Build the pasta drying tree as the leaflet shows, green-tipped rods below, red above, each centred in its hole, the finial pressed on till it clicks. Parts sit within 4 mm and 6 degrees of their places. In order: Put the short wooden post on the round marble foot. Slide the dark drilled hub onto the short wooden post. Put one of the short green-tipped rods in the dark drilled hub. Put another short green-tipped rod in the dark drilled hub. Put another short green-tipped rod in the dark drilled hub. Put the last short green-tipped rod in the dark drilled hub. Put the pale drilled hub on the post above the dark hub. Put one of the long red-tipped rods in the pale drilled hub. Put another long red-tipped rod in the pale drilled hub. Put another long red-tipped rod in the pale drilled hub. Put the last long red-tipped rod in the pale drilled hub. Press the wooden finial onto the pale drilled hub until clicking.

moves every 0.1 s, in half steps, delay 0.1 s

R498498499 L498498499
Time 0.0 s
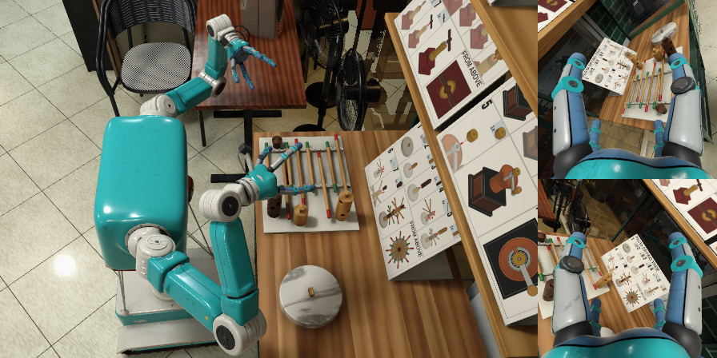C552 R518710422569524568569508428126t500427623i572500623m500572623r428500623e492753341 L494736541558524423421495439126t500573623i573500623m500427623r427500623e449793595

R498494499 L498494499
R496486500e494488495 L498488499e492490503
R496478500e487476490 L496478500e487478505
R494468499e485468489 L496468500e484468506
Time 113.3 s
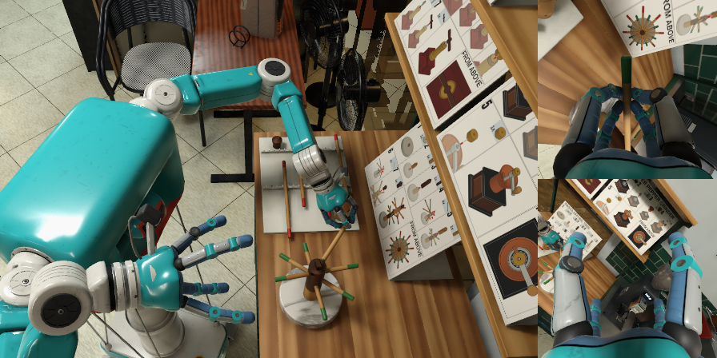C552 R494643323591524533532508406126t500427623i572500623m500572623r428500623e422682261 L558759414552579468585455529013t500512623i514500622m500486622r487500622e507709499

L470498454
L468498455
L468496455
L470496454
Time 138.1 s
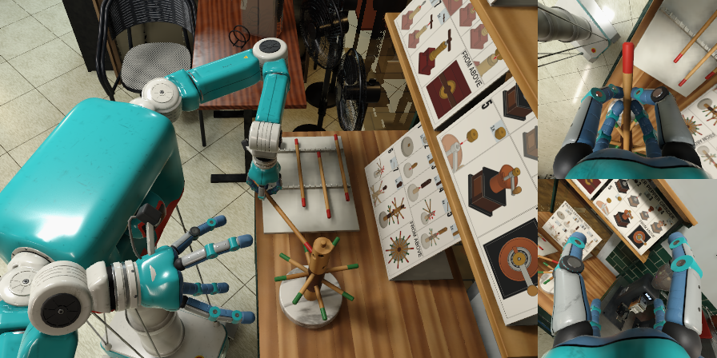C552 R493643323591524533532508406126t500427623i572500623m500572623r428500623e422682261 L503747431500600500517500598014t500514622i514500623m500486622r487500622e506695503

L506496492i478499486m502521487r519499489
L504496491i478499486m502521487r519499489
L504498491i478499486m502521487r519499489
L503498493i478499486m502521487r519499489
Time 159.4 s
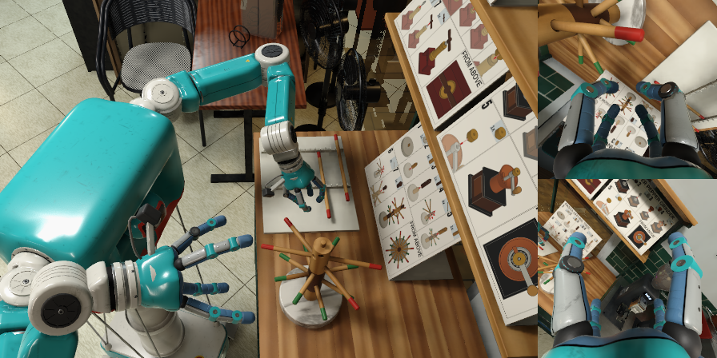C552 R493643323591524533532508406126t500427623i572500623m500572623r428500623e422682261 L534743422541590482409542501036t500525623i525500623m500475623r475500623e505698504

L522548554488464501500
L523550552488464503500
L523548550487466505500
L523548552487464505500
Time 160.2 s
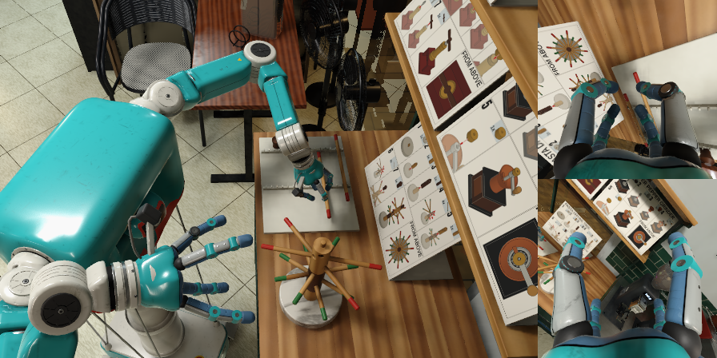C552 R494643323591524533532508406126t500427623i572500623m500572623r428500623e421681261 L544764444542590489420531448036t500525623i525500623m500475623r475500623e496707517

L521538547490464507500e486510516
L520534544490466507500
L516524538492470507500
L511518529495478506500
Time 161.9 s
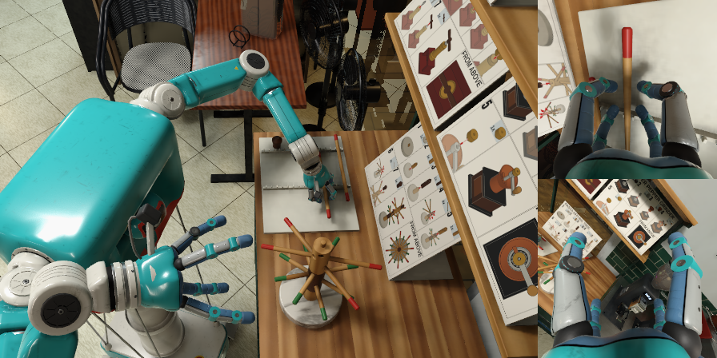C552 R494643323591524533532508406126t500427623i572500623m500572623r428500623e422682261 L552794463538592494438521424040t500527623i527500623m500474623r474500623e491720520

hold
hold
hold
Lt500494500i495500500m500504500r504500500
hold
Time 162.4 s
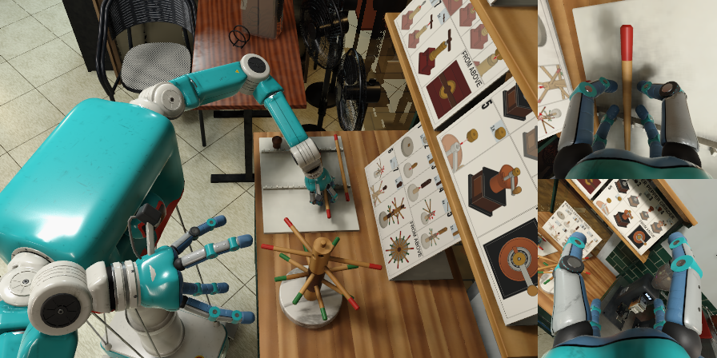C552 R493643323591524533532508406126t500427623i572500623m500572623r428500623e422682261 L552796463538592494438521424039t500526623i527500623m500474623r474500623e491720520

Lt500494500i495500500m500504500r504500500
Lt500494500i495500500m500505500r504500500
Lt500494500i495500500r504500500
Lt500494500i495500500m500505500r504500500
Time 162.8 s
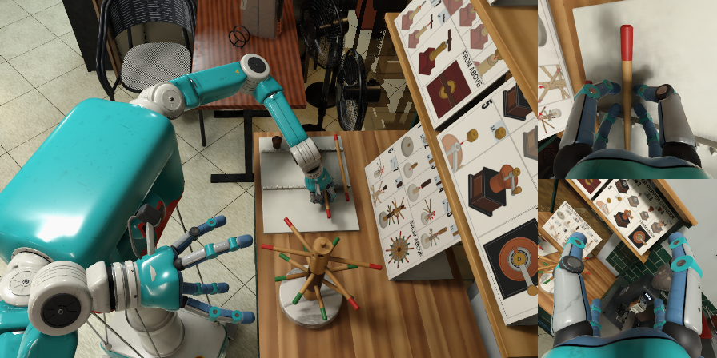C552 R493643323591524533532508406126t500427623i572500623m500572623r428500623e422682261 L552796463538592494438521424026t500518623i521500623m500479623r479500623e491720520

Lt500494500i495500500m500505500r504500500
Lt500494500i495500500m500505500r504500500
Lt500500499i500500499m500505500r505500500
Li500500499m500500499r505500500
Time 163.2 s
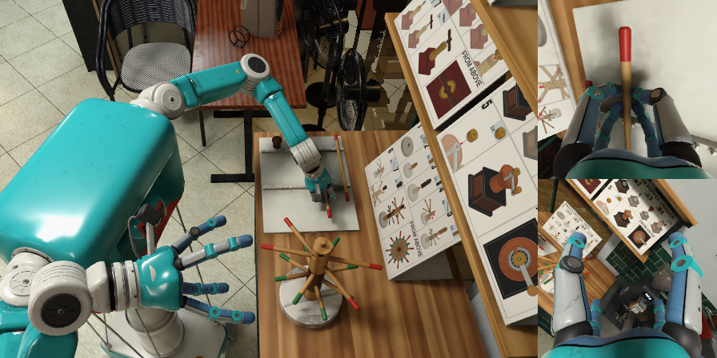C552 R493643323591524533532508406126t500427623i572500623m500572623r428500623e422682261 L552796463538592494438521424017t500514625i518500624m500483624r484500623e491720520

Lm500499499r505500500
Lt500493497i492500497m500507497r504500497
Lt500487495i484500493m500516493r512500493
Lt500483491i476500487m500524487r519500487
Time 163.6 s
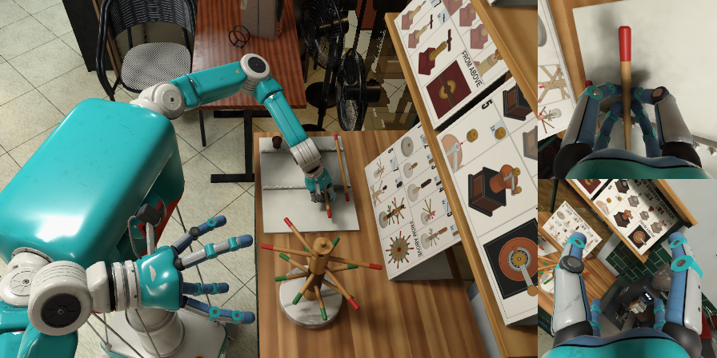C552 R494643323591524533532508406126t500427623i572500623m500572623r428500623e422682261 L552796463538592494438521424015t500513623i516500623m500484623r486500622e491720520

Lt500483491i477500487m500523487r520500488
Lt500484491
hold
hold
L498480499
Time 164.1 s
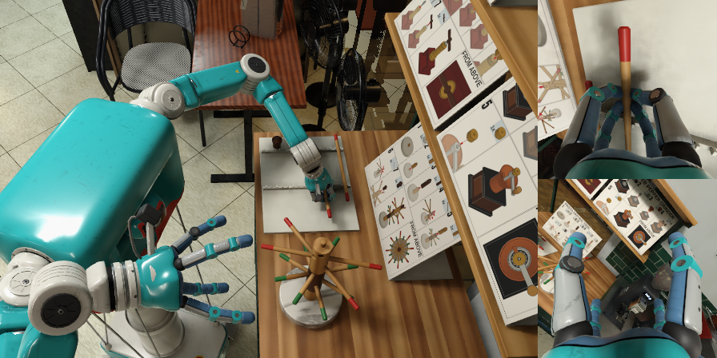C552 R494643323591524533532508406126t500427623i572500623m500572623r428500623e422682261 L552796463538592494438521424013t500512623i515500623m500485622r487500622e491720520

L498462499
L495452496e505468504
L492448488e505470502
L485434469498502495500
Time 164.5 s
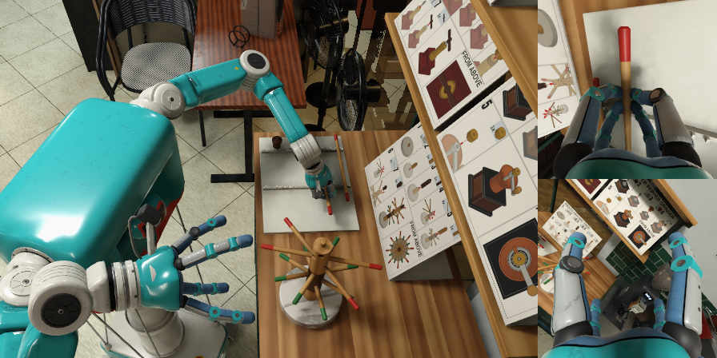C552 R493643323591524533532508406126t500427623i572500623m500572623r428500623e422682261 L552789462538592494438521424013t500512623i515500623m500485622r487500622e491715521

L477422454495502491500
L471412443495504491500
L467410437495506491500
L465412432495508491500
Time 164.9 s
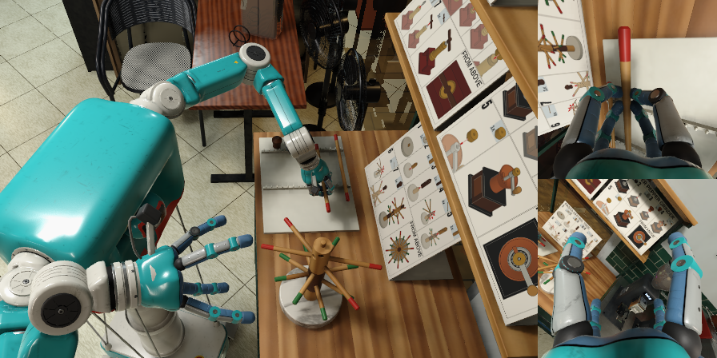C552 R493643323591524533532508406126t500427623i572500623m500572623r428500623e422682261 L547772451543590491438522425013t500512623i515500623m500485622r487500622e493710520

L461416430494508493500
L458420428496510494500e528478471
L457422426499512493500
L454428422499514493500
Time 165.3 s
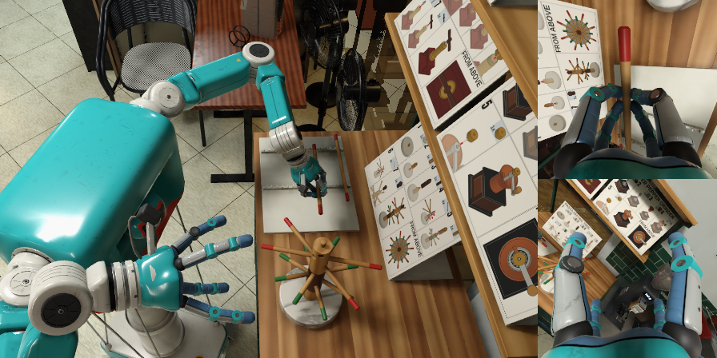C552 R493643323591524533532508406126t500427623i572500623m500572623r428500623e422682261 L539754436547587485434523429013t500512623i515500623m500485622r487500622e499706514

L451432419498516495500
L449438418500518496500
L447442417501520494500
L445448414501522494500e540482421
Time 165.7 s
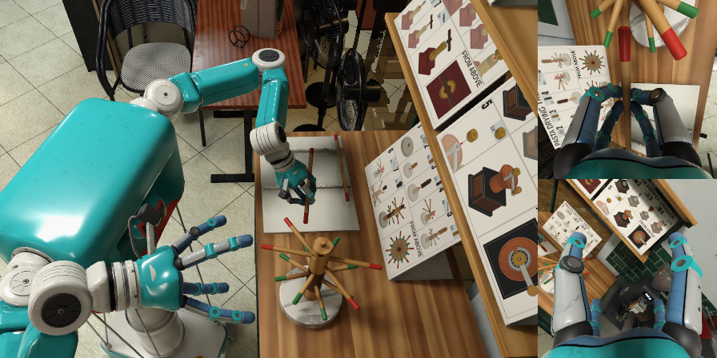C552 R494643323591524533532508406126t500427623i572500623m500572623r428500623e422682261 L528741419549585478427526437013t500512623i515500623m500485622r487500622e507704500

L443454413502522495500e538480412
L442460410502524495500m501522487r518500489e533480407
L439466407502526495500m501522487e527480402
L437474406502528495500m501522487
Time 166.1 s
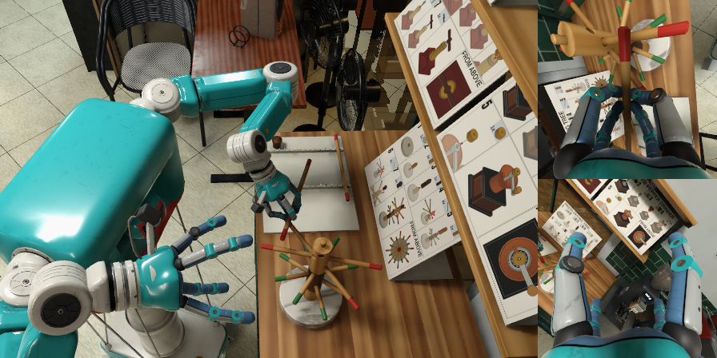C552 R494643323591524533532508406126t500427623i572500623m500572623r428500623e422682261 L514731397548583470417531453013t500512623i515500623m500485622r487500622e514699480

L437480406502530495500m501522487
L436488408504532495500m501522487
L437492406503532493500m502522487
L437498406503532493500m502522487
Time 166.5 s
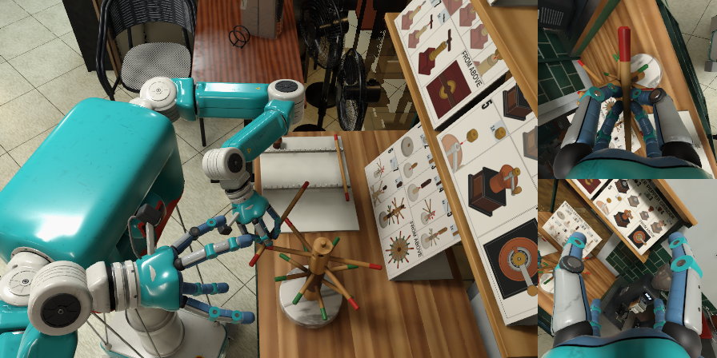C552 R494643323591524533532508406126t500427623i572500623m500572623r428500623e421682261 L502728379544582463411535471013t500512623i515500623m500485622r487500622e515697458

L437502406503534493500m502522487e483490407
L439508407501534492500m502522487e480492414
L440512409501532492500m502522487e477500419
L449512422501528494500m502522487e476500432
